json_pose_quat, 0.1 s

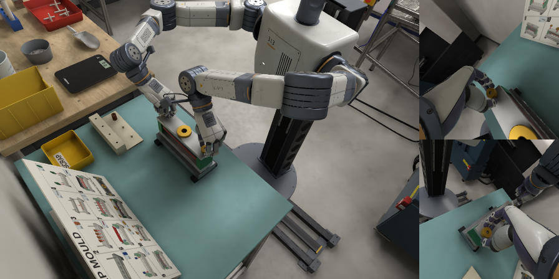R 530 -90 998, 0 0 -100, -55 83 0, 24, tips 15 24 125, 24 64 126, 6 63 126, -10 40 66, -21 39 59. L 492 117 996, 0 0 -100, -4 -100 0, 23, tips 15 -24 125, 24 -63 126, 7 -62 126, -10 -41 66, -21 -39 60. Base. Camera 784 535 1709, -36 -49 -79, -84 54 5
{"right": {"position": [0.530, -0.090, 0.998], "rotation": [0.001, -0.288, 0.958, 0.000], "gripper": 0.024, "thumb": [0.015, 0.024, 0.125], "index": [0.024, 0.064, 0.126], "middle": [0.006, 0.063, 0.126], "ring": [-0.010, 0.040, 0.066], "little": [-0.021, 0.039, 0.059]}, "left": {"position": [0.492, 0.117, 0.996], "rotation": [0.002, 1.000, -0.022, 0.003], "gripper": 0.023, "thumb": [0.015, -0.024, 0.125], "index": [0.024, -0.063, 0.126], "middle": [0.007, -0.062, 0.126], "ring": [-0.010, -0.041, 0.066], "little": [-0.021, -0.039, 0.060]}, "base": [0.000, 0.000, 0.000]}

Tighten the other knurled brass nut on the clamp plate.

{"right": {"rotation": [0.001, -0.272, 0.962, 0.000], "gripper": 0.007, "thumb": [0.016, 0.037, 0.122], "index": [0.023, 0.061, 0.124], "middle": [0.006, 0.061, 0.124], "ring": [-0.010, 0.040, 0.063], "little": [-0.021, 0.039, 0.057]}, "left": {"position": [0.493, 0.117, 0.995], "rotation": [0.002, 0.999, -0.044, 0.002], "gripper": 0.006, "thumb": [0.016, -0.036, 0.122], "index": [0.023, -0.058, 0.124], "middle": [0.006, -0.062, 0.125], "ring": [-0.010, -0.041, 0.063], "little": [-0.021, -0.039, 0.058]}}
